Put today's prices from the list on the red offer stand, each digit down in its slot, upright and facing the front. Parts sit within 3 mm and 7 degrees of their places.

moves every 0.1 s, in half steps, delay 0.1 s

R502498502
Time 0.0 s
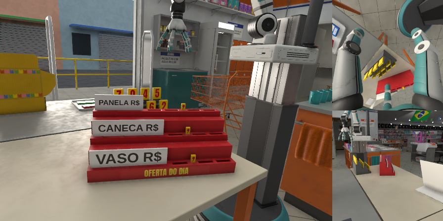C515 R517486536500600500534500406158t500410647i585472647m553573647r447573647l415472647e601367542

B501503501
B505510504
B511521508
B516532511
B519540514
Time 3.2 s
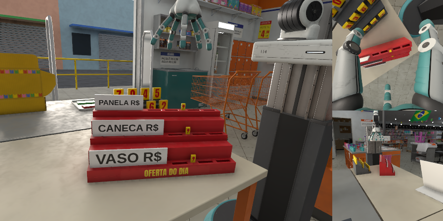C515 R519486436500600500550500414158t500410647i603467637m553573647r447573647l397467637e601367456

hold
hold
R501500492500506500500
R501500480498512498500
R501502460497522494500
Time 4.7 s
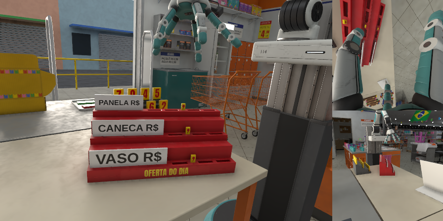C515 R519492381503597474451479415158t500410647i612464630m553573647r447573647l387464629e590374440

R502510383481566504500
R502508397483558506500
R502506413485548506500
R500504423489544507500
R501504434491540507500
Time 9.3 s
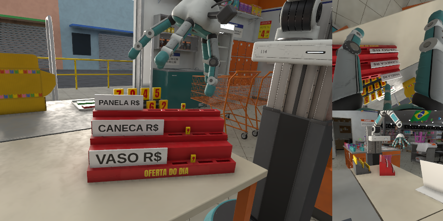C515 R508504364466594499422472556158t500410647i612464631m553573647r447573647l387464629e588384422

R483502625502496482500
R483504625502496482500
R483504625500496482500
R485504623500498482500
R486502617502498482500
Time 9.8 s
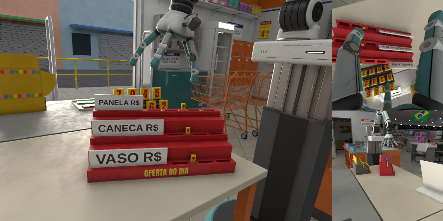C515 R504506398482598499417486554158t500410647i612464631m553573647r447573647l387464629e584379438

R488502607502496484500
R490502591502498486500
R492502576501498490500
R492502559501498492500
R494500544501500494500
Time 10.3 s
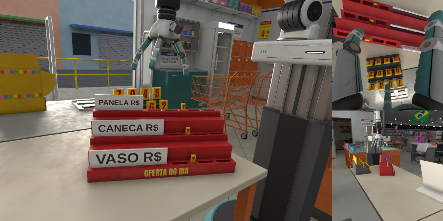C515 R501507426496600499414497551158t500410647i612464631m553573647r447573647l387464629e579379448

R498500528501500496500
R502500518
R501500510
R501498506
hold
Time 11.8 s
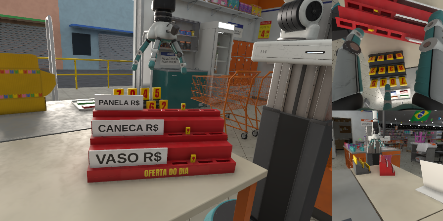C515 R500507433500600500414501551158t500410647i612464631m553573647r447573647l387464629e578380451

R501500504t500504500m498497500r502497500
R501498508t500507500m496494500r504494500
R498498512500504502500t500510500m494492500r506492500
R498498518500506502500t500510500m494492500r506492500
R497498524500506500500t500509500m494492500r506492500
R496498528500506500500t500507500m494492500r506492500
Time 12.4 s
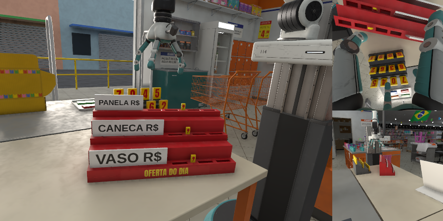C515 R500507436500600500415500553142t500421647i612464631m546564647r454564647l387464629e578380452

R496498532500508500500t500505500m494491500r506491500
R495498536500510500500t500505500m494491500r506491500
R495498540500512500500t500506500m494491500r506491500
R494498544500512500500t500507500m493491500r507491500
R494498546500512500500t500508500m493491500r507491500
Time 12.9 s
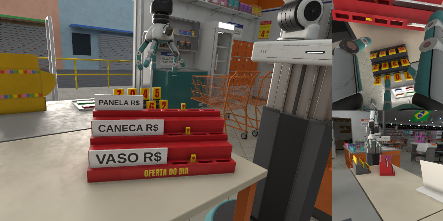C515 R498507445500600499420500560114t500431647i612464631m537551647r463551647l387464629e577380456

R492500547500514500500t500508500m493491500r507491500
R491500549502514500500t500508500m493491500r507491500
R491498551502514500500t500508500m493491500r507491500
R491500551500514500500t500509500m493490500r507490500
R493506550500514500500t500510500m493490500r507490500
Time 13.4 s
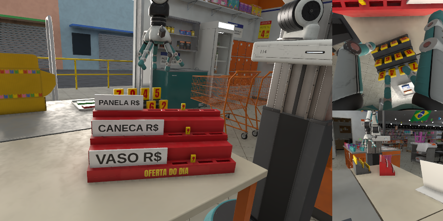C515 R496507458500600500429500570084t500444647i612464631m527538647r473538647l387464629e575381461

R494512548500514502500t500510500m493490500r507490500
R494516546500514502500t500510500m493490500r507490500
R492520543502512500500t500511499m493490499r507490499
R492524541502512500500t500511499m493490499r507490499
R495528538500510500500t500511500m496495500r504495500
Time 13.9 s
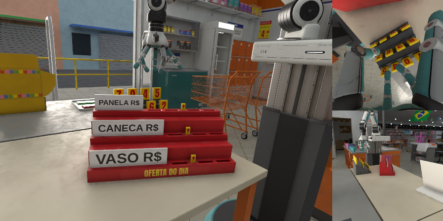C515 R493511471500600500438500579049t500459647i612464631m517523647r483523647l387464629e572384467

R497528534500510500500t500511500m497496500r503496500
R496532528500508500500t500511500m498497500r502497500
R497532524500506502500t500511500
R500532518500506502500t500506497i500500499m495494497r505494497l501500501
R500530514t500501500i501499499m499499500r501499500l500500499
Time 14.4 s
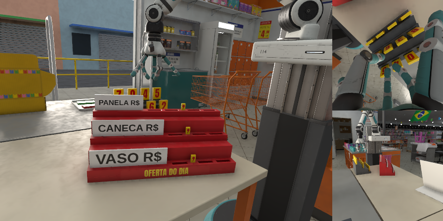C515 R491520479500600500445500584026t500477647i612464631m512516647r488516647l387464629e567389471

R501528508502502500500t500501500
R501524504t500505498i502499498m498497498r502497498l501500500
R502520500t500513493i498501502m493490494r507490494l502500501
R502516500t500500501i501500499m501501500r499501500l496499497
R502512500t500498501i501500499m501501500r499501500l496499496
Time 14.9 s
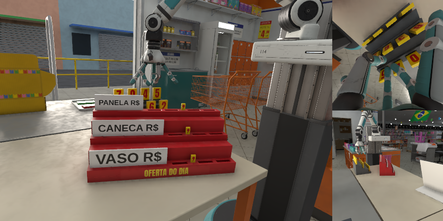C515 R491528481500600500447500585012t500485643i611464631m508511644r492511644l392465634e563393472

R502508500t500494504i502499498m504506503r496506503l497499497
Ri503499497l496499496
Rm502503502r498503502l493498494
Ri501500499
Ri501500499l496499496
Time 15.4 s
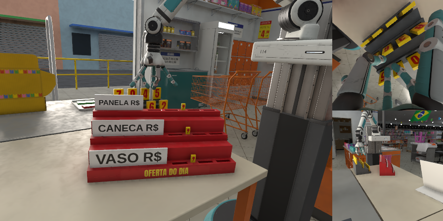C515 R491530482500600500447500585021t500481646i612464630m511514646r489514646l392465633e562395472

Rl497499497
Ri502499498
R502500500
R500510500
R498524500i501500499
R498542500
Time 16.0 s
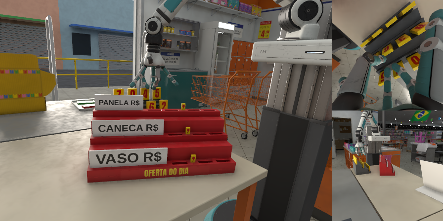C515 R491531482500600500447500585022t500481646i613463629m511515646r489515646l388464630e562395472

R500552500
R502550500
R504542501i502499498
R504530501
R502518500
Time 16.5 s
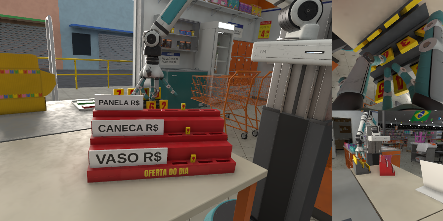C515 R490544481500600500447500585022t500481646i611464631m511515646r489515646l388464630e556403473

R502508500
R502502498
R502500498
hold
hold
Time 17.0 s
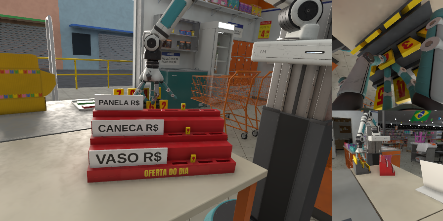C515 R490547481500600500447500585022t500481646i613463629m511515646r489515646l388464630e555405473

hold
hold
hold
R502496500
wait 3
R504498499t500503500m498498500r502498500l499500499
Rt500504500m497496500r503496500
R504498499t500504500
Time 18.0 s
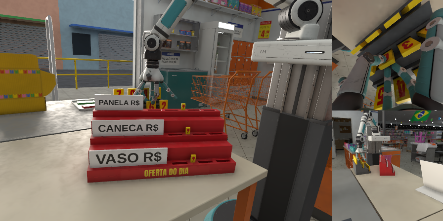C515 R490547481500600500447500585021t500482646i613463629m511515647r489515647l388464630e555405473

R504498501500502500500t500504500m497496500r503496500
R502498500t500504500m497496500r503496500
R502496500t500499500m497495500r502497500
R502490500t500510494i498501502m494492494r506492494l500499499
R502478500t500521486i496502504m489485487r511485487l502500502
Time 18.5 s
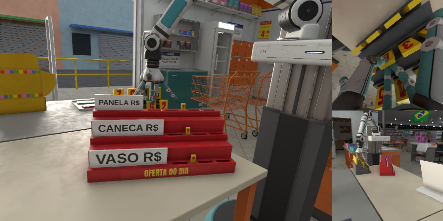C515 R490547481500600500448500585011t500485647i613463629m508511648r492511648l389464631e555405473

R503456496t500529479i493502506m486480482r514480482l505501504
R505438491500502500500t500527480i493502506m487481483l506502505
R512426471500504500500i494502505r513481484l506502505
R519422448500506500500i494502505l506502505
R527428421500508500500i494502505
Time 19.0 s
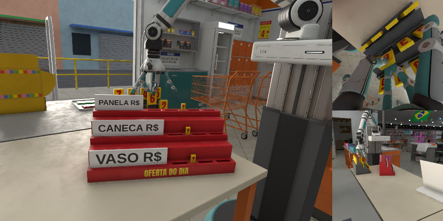C515 R491534478500600500449499586007t500487645i606466636m506509646r494509645l396466637e561396471

R533438402498510500500
R537448390498510500500
R540460386500512498500
R540472382500512498500
R538480382498512500500m487480483r512480484
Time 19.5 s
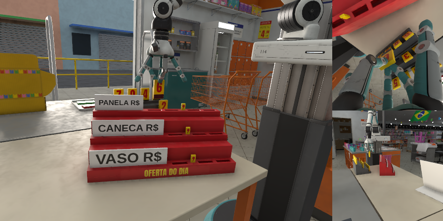C515 R500518451499600501458499591007t500487645i600468640m506509646r494509645l400467640e572384458

R538490382498512500500
R540498382498512500500
R540510382498512500500
R538520384498512500500
R535536388498512498500
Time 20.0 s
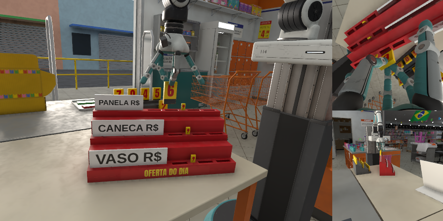C515 R509516421499600500468499595007t500487645i600468640m506509646r494509645l400467640e578382443

R534550396498512500500
R530566413498510500500
R526576431498506500500m488479483r511480484
R516578454498504500500
R509572475
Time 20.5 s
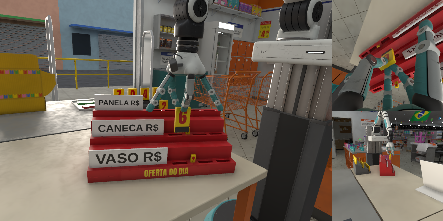C515 R519533391500600500478500598007t500487645i600468640m506509646r494509645l400467640e574392427

R503558490498502502500
R500544498
R502528502
R502516502
R502508502
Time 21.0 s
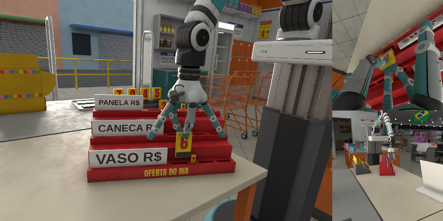C515 R520548386500600500480500598007t500487645i600468640m506509646r494509645l400467640e569402421

R500504502
Rm489479483r510479484
R499500504
R501500504
R502500502
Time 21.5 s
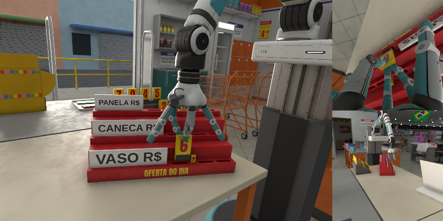C515 R520550386500600500480500598007t500487645i600468640m506509646r494509645l400467640e569403420

hold
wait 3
R499498504
R499498506
hold
hold
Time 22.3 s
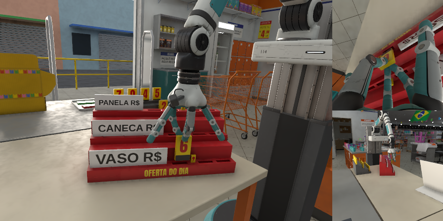C515 R520550387500600500480500598007t500487645i600468640m506509646r494509645l400467640e569404421

hold
R499500504
R495502505498502498500t500527480m490478483r509479484
R491504505
R493506505
R499508504
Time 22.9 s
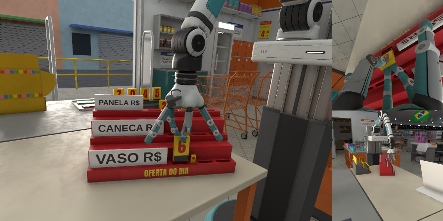C515 R519551387501600499481501598007t500487645i600468640m506509646r494509645l400467640e567405421

R500508502
R500506502
R500506502
R502508502
R502508502
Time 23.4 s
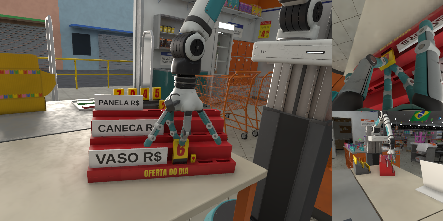C515 R518553387501600499481501598007t500487645i600468640m506509646r494509645l400467640e566407421

R501508504
R501508504
R501508504
R502508502m491478484r508478485
R500506502
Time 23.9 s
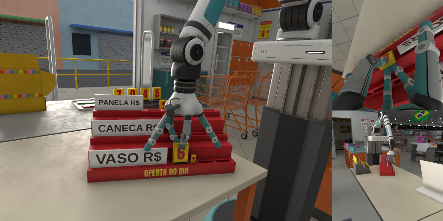C515 R519556387501600499481501598007t500487645i600468640m506509646r494509645l400467640e566409420

R500504502
R501502504
hold
hold
R500498502
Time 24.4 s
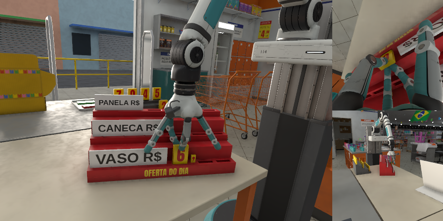C515 R519557387501600499480501598007t500487645i600468640m506509646r494509646l400467640e565410420

Rt500516490m494487492r505488492
Rt500502499m499499499r501499499
Rt500499500m501500500r499500500
Rm501500500r499500500
R502496502500498500500t500500499m500500499r499500499
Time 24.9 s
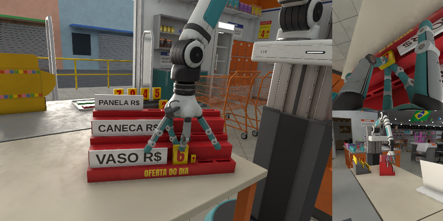C515 R518557387501600499481501598011t500485646i600468640m507510646r493510646l400467640e565410420

R502494502t500500499m501500499r499500499
R502490502t500497499m502503499r498503499
R500484502r498503500
R499472504m502502500
R499454508498498500500t500499501i506498495m502502501r498502501l494498495
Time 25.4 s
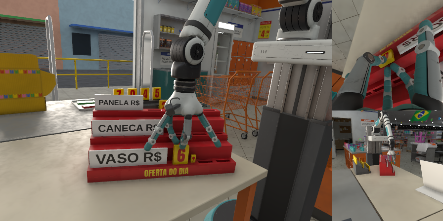C515 R518555387501600499480501598017t500482645i600468640m509513645r491513645l400467640e566408420

R497436520i510497492m502502501r499502501l491497493
R490424541500496500500i511497491r499502501l490497492
R485420563502492500500i508497493l493498494
R481424582500490500500l496499496
R477432596500488500500l497499497
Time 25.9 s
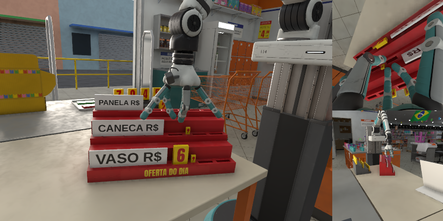C515 R516536398500600499475501597021t500481646i611464631m511515646r489515646l390464632e571395428

R476442604502488500500i502500499l496499496
R475452608502488498500i501500499l496499496
R473462611502486498500
R472472615502486500500i501500499l496499496
R472482615502486500500i503499497
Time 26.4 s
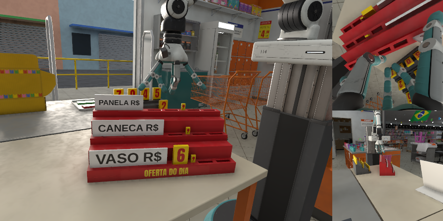C515 R510523424501600499464501593021t500481646i611464631m511515646r489515647l390464632e574385445

R472492615502486500500
R474508616502486500500
R476524606502488500500
R480540588500490502500
R487552569500492502500
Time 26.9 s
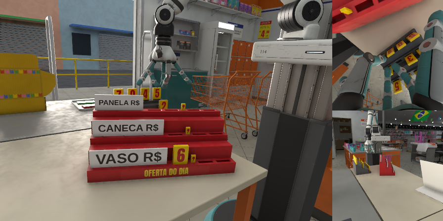C515 R501525457501600500451501587021t500481646i612464630m511515646r489515647l389464631e570386460

R492558545502494500500
R497556526502496500500
R498544512
R501532504
R502520500
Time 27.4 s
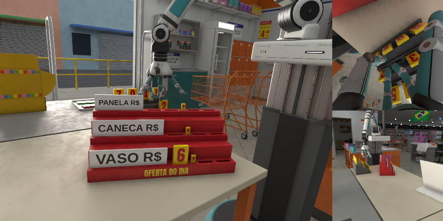C515 R499540467501600500448501585021t500481646i612464630m511515646r489515647l389464631e561395465

R502510500
R502504500
R502502500
hold
hold
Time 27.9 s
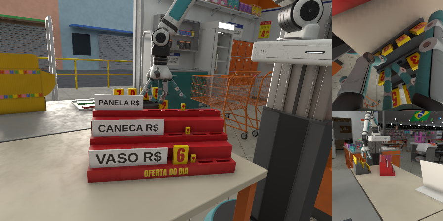C515 R499542467501600500448500585021t500481646i612464630m511515646r489515647l389464631e559397465

hold
hold
hold
R502498498
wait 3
R504510499500498500500
R504526499
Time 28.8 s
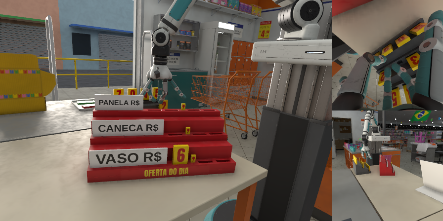C515 R499543466500600500448500585021t500481646i612464630m511515646r489515647l389464631e559397465

R502542498
R502552500
R504550501
R502542500
R502530500
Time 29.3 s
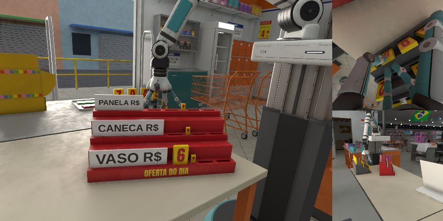C515 R500555466501600500447500585021t500481646i612464630m511515646r489515647l389464631e554405465

R502518500
R502508500
R502502500
R502500500
hold
hold
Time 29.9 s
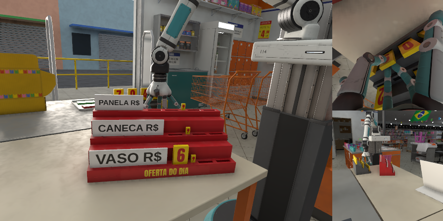C515 R499559466501600500447500585021t500481646i612464630m511515646r489515647l389464631e552409465

hold
R502498502t500503500i501499499m498498500r502497500l498499498
Rt500504500m497497500r503496500
R502498502t500504500m497496500r503496500
R502498502500502500500t500504500i501500499m497496500r503495500
Rt500504500m497496500r503495500
R504496501t500501500m499499500r501499500
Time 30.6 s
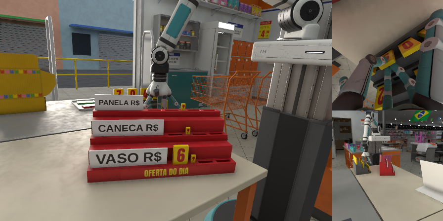C515 R499559466501600500448500585013t500485647i612463630m508512647r492512647l389464631e552409465

R504490501t500511493i499500500m494492494r506492493l500500499
R502478500t500521485i497501502m489484487r511484486l503501502
R500458500t500527479i495502504m485479482r515479481l505502504
R502440498i495502504m486480483l505502504
R507420493500502500500i497501503m487480483l504501503
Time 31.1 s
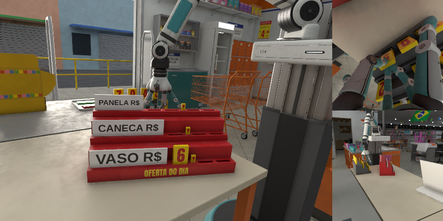C515 R499553466501600500448500585007t500488645i604466637m506510646r494510646l396467637e554406465

R510402485t500525481i499500501r513479483l502500501
R518394472500504500500
R524394459500506500500i499500501l499500499
R532400442500508500500
R540412427500510498500
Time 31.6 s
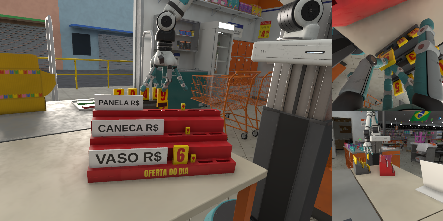C515 R504526459500600500451500587007t500488645i601467639m506510646r494510646l404469643e568387462

R546430415500510498500
R551446408500512500500
R556464401498514500500
R556480397498514500500
R556498397498514500500
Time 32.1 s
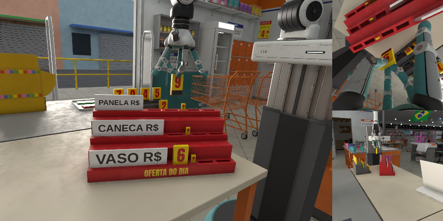C515 R517510433500600500462500592007t500488645i599468641m506510646r494510646l405469643e585375452

R554512398498514500500
R554528400500512498500
R553544404500512500500
R548562414498512500500
R542574425498510500500
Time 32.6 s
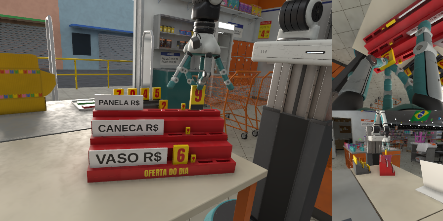C515 R532518405500600501474499597007t500488645i599468641m506510646r494510646l405469643e588376439

R532582442498508500500
R524584459498506500500
R515578476
R510568487498502502500t500525482m488479483r512478483l496498497
R503552496
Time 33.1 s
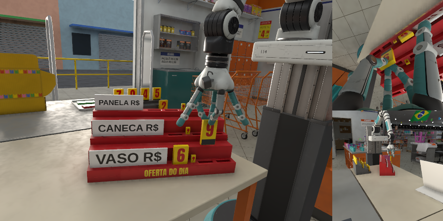C515 R539539392500600501479499598007t500488645i599468641m506510646r494510646l405469643e580389424

R502538500498500500500
R502524502
R500514502
R500508502
R501504504
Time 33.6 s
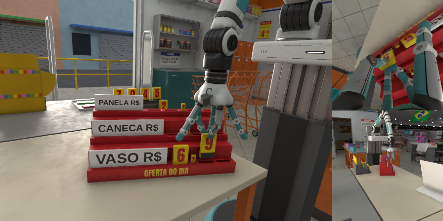C515 R539549391500600500480500598007t500488645i599468641m506510646r494510646l405469643e576396420

R501500504
R502500502
R500502502
hold
hold
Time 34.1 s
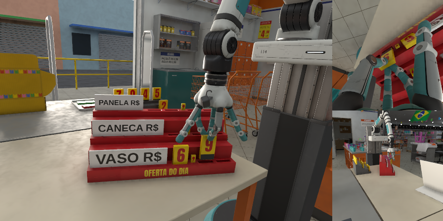C515 R539550391500600500480500598007t500488645i599468641m506510646r494510646l405469643e575397420

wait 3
R501498504
hold
R499498504
hold
hold
Rm489478483r511478483
R500502502
R498506502502502498500
R498508502
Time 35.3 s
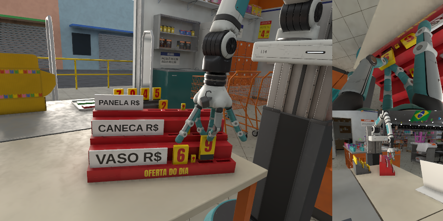C515 R539551391500600500480500598007t500488645i599468641m506510646r494509646l405469643e575397420

R500510502
R500510502
R500508502
R500508502
R502508502
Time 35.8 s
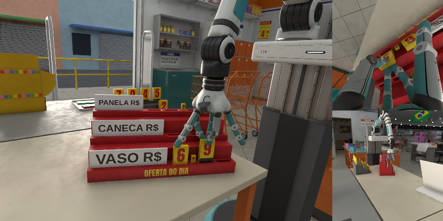C515 R538554391501600501481499598007t500488645i599468641m506510646r494509646l405469643e573399418

R501508504
R501508504
R500508502
R500508502
hold
